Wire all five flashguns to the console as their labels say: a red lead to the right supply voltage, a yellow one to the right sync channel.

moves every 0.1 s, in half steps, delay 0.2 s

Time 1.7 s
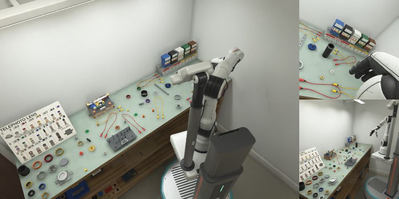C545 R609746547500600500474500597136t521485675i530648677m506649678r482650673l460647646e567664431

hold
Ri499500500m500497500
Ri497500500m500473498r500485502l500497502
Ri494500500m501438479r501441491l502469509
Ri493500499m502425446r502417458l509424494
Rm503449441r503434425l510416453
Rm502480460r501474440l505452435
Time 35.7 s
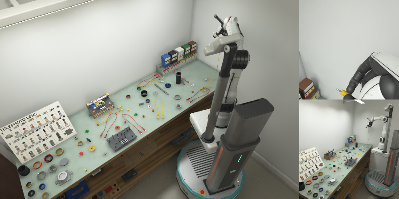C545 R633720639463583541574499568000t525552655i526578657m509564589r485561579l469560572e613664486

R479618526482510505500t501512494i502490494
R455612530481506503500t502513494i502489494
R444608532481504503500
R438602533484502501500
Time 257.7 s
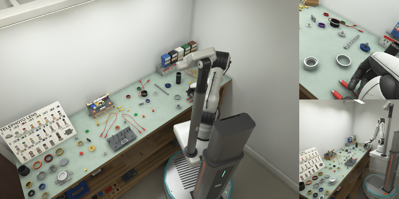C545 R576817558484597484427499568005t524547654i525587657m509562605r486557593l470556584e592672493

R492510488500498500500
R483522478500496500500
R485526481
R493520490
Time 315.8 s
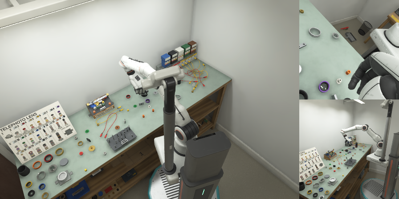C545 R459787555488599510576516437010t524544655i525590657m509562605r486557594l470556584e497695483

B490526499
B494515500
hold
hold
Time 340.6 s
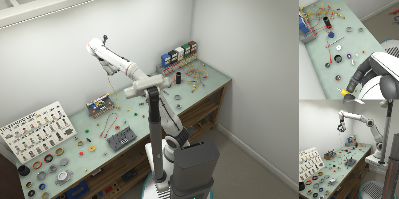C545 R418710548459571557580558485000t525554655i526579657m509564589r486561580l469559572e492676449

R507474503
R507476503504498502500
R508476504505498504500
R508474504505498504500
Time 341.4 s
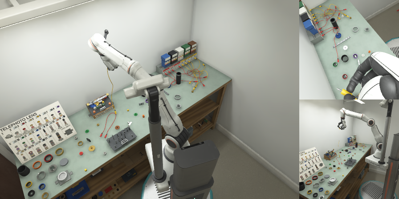C545 R419700551455565561578562492000t525554655i526579657m509564589r486561580l469559572e494674447

R507474503504498502500
R506482501504498502500
hold
R503496498
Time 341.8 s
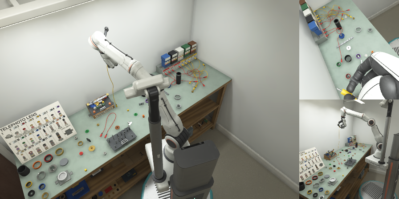C545 R419696551453563562577563495000t525554655i526579657m509564589r486561580l469559572e495674447

hold
hold
hold
R504484499504500502500
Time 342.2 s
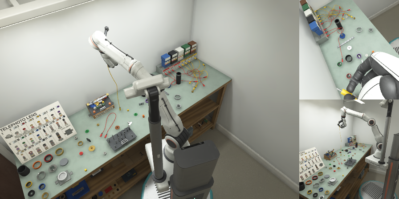C545 R419695551453562562577563495000t525554655i526579657m509564589r486561580l469559572e495674447

R506470501507498503500
R507460500508496504500
R507454500508496504500
R507446500511494505500
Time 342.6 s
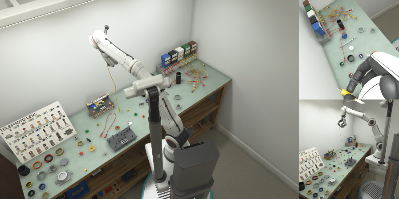C545 R419690552451559564576565499000t525554655i526579657m509564589r486561580l469559572e497673446

R507442500512494507500
R512436497513494506500
R521430496513494506500
R533426495516496506500
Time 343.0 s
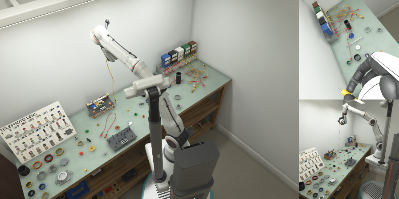C545 R420678552446552566574567507000t525554655i526579657m509564589r486561580l469559572e499672444

R547426495515498505500
R565432493514498503500
R584440493513500501500
R600452492512504497500
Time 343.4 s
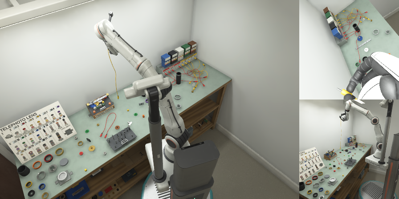C545 R430662552443543570571568517000t525554655i526579657m509564589r486561580l469559572e507668438

R610462492511506495500
R614476492507508493500t502506498i501494496
R616486491504510492500t502507497i501493495
R614494492504512492500t502508497i501492495
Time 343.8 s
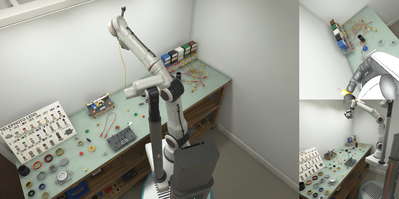C545 R453653550446539575574564520000t525554655i526579657m509564589r486561580l469559572e520665427

R610496492504514492500t503509496i502491495
R595498492503512493500t503510496i502490495
R578500494501512494500i502489494
R558502498499510496500
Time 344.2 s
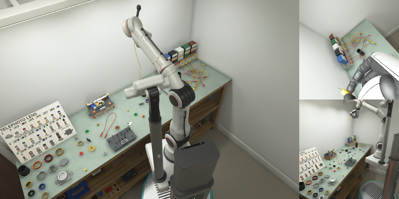C545 R476652548453538580578560517000t525554655i527579656m509564589r486561580l469559572e530664416

R542500499501508497500
R533500500501508497500t502508496i502491495
R528498499t502507497i502492496
R516500499t501504499i501495498l500501499
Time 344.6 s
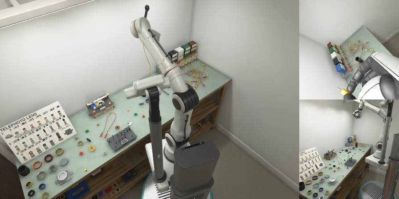C545 R488652548459538583580558513000t525554655i526579656m509564589r486561580l469559572e532665412

hold
Rt501504498i500495497
R500500500500502500500l501500500
hold
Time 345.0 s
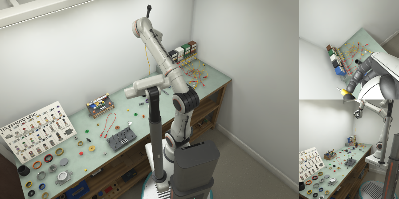C545 R489652548459538583580558512000t525553655i526579657m509564589r486562579l468560572e532665412

hold
hold
hold
hold
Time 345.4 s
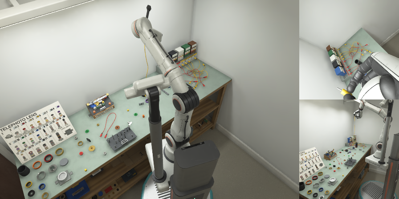C545 R489652548460538583581558512000t525553655i526579656m509564589r486562579l469560572e532665412

B500499500
B502495500
B505488500
B508480499
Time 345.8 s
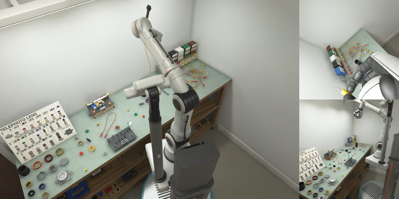C545 R489652548460538583581558512000t525553655i526579656m509564589r486562579l469560572e532665412

B511473499
B513466499
R503498501500498500500 B516459499
B518453498
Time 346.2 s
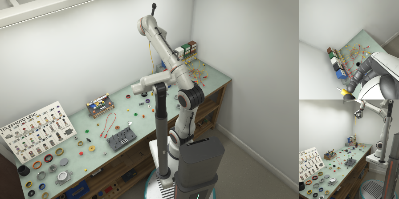C545 R500652555461538584581558512000t525553655i526579656m509564589r486562579l469560572e542665420

B520448498
B522444498
B524441498
B525438498
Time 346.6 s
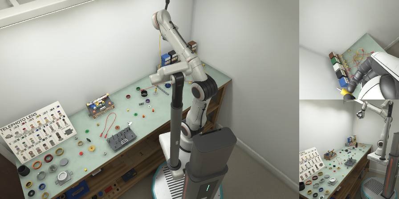C545 R520652570460538584581558512000t525553655i526579656m509564589r486562579l469560572e562665434

B525436498
B525435498
B525435497
B525436497
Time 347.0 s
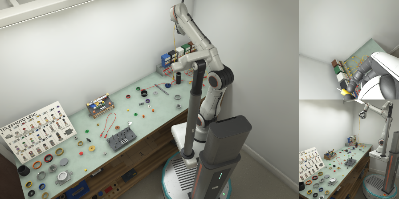C545 R548652590461538584581558511000t525553655i526579656m509564589r486562579l469560572e586665451

B525438498
R499500498 B524440498
B522444498
B520449498
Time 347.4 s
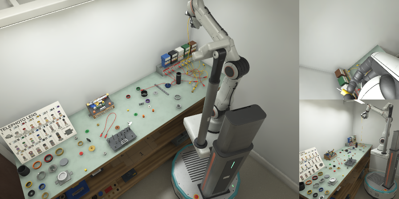C545 R571652606461538584581558511000t525553655i526579656m509564589r486562579l469560572e610665469

B518453499
B516460499
B514466499
B511472499
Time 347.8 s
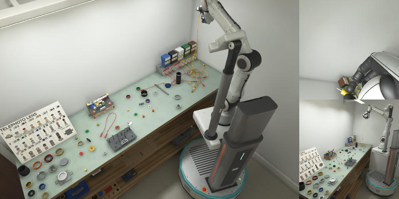C545 R590652619462538584581558510000t525553655i526579656m509564589r486562579l469560572e629665481

B508479499
B505487499
hold
hold
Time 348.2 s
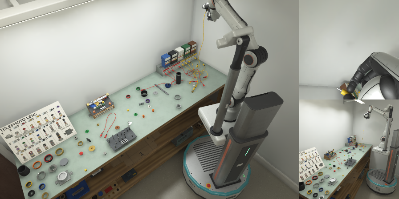C545 R599652625462538584581558510000t525553655i526579656m509564589r486562579l469560572e637665487

R498498497500502500500
hold
hold
hold
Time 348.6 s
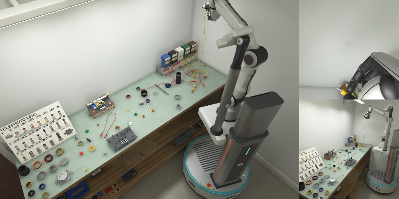C545 R598652625463538584581558510000t525553655i526579656m509564589r486562579l469560572e637665488

hold
hold
hold
R513500501500502500500
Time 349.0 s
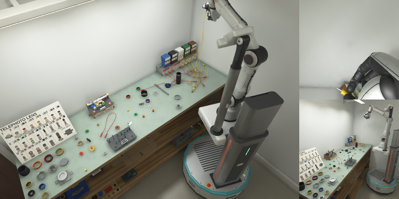C545 R598652625463538584581558510000t525553655i526579656m509564589r486562579l469560572e637665488

R525502505501504497500
R534504509501506497500
R544504512501508497500
R559508516499510496500
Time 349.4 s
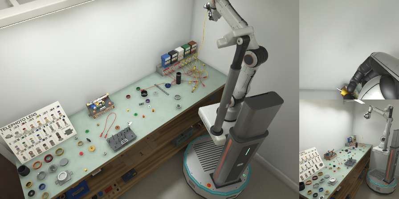C545 R604653626466539586582557507000t525553655i526579656m509564589r486562579l469560572e637665487

R573516519500512493500
R579532522497512488500t501505498
R581550521493512486500t501507497i501493496
R563568516488508486500t501508497
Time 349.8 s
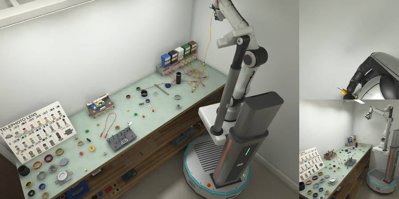C545 R618657630474541587585552501000t525553655i526579656m509564589r486562579l469560572e636665486

R543578508487504487500t501509496i502491495
R526582502486500485500t501510496i502490495
R511580502486496485500t501511495i502489494
R499572503487494487500
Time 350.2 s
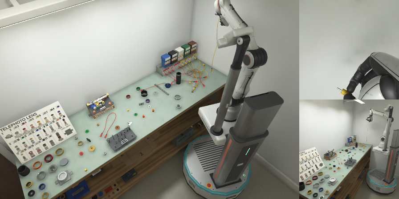C545 R629674632480551584590543495000t525554655i526579656m509564589r486562579l469560572e635665484

R493566504488492489500t502510495
R486556507490490492500
R476550511490488492500
R468540514493488493500
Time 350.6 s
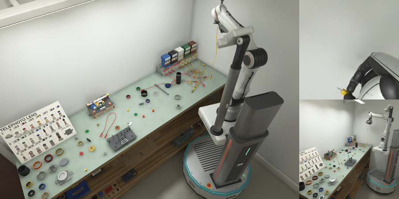C545 R627691634479561577594535498000t525554655i526579656m509564589r486562579l469560572e635665484

R461532516495486492500t501507497i501492496
R449532521495482492500t501504498i501495497
R438534526495478492500
R426546529495476489500t501505498i501494497
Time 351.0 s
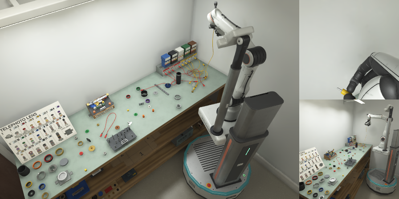C545 R618698637475565572596529506000t525554655i526579657m509564589r486562579l469560572e635664489

R415558534494472487500t501506497i501493496
R413570535493470486500t501508497i502492496
R418572535493470486500t501509496i502491495
R421578533493472486500t501510496i502490495
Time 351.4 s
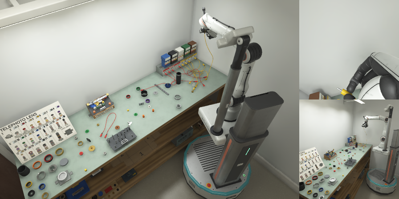C545 R597713645469573561595519527000t525554655i526579656m509564589r486562579l469560572e631664499

R423582532491472487500i502489494
R430588529491474487500
R441594527491474487500t502510495
R464602526491478487500
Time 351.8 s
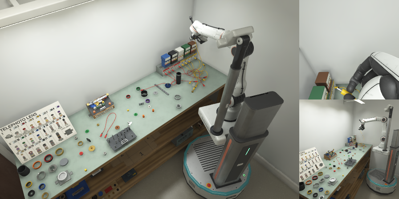C545 R581733652467581548589511544000t525554655i527579657m509564589r486562579l469560572e624666511

R487610528490482488500
R514608536490488488500
R534606545490492488500
R546604549489494490500
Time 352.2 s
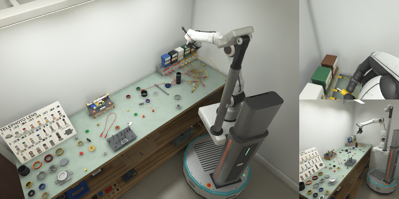C545 R578754658470587538584506553000t525554655i527579657m509564589r486562579l469560572e618669523

R551602552490496492500
R555600555493496493500
R556598556493496493500
R558596555494498494500
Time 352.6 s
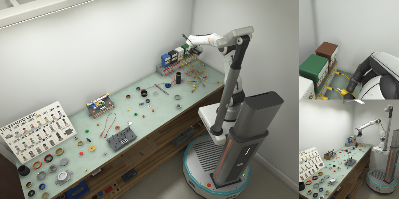C545 R588778669474592529582505557000t526554655i527579657m509564589r486562579l469560572e615677539

R558596555495500496500
R560598554497500495500
R556592552497500495500
R547580543
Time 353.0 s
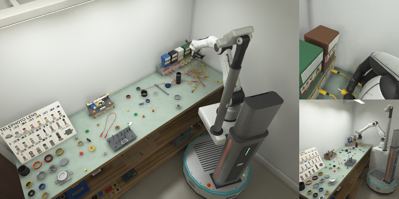C545 R600800680477595522581506558000t526554655i527579657m509564589r486562579l469560572e615688556

R539568534499502498500
R529552522
R519538514
R512520507
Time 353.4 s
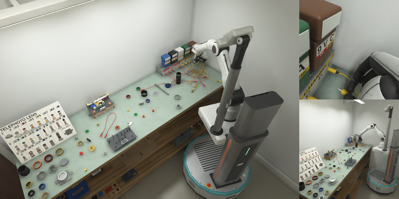C545 R608816688479596520581506558000t526554655i527579657m509564589r486562579l469560572e616699566

Rt501509496i501491495
R502496499t500505498i500494497
Rt500504498i500495497
Rt501504498
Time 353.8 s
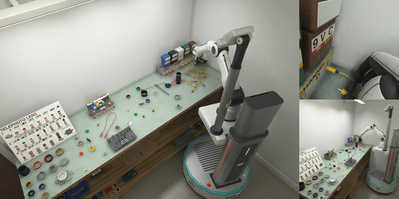C545 R610819689479596521582506558000t525554655i526579657m509564589r486562579l469560572e617701567

hold
hold
R489494512494498494500
R470488531484496487500
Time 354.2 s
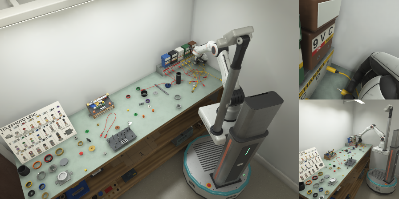C545 R610819689479596520582505558000t525553655i526579656m509564589r486562579l469560572e617701567

R462488537484496487500t501505498
R469494530491498494500
R483496521t501507497i501494496
R490496514t501508497i502493496
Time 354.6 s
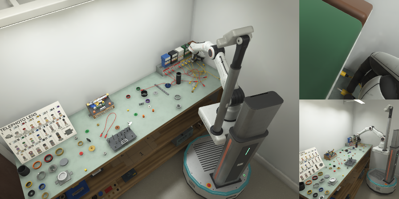C545 R604818695486598511581505559000t525553655i526579656m509564589r486562579l469560572e612711573

R492498510t500506497i501494496
R494498509t501504498i501495497
R494498506
R496498505
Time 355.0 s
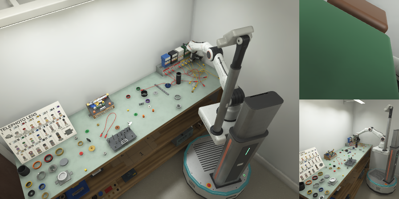C545 R602817698486598511581505559000t525553655i526579656m509564589r486562579l469560572e611715575

R496498505
Rt501506498i501494497
R497498502t501507497i501493496
Rt502508497i502492496
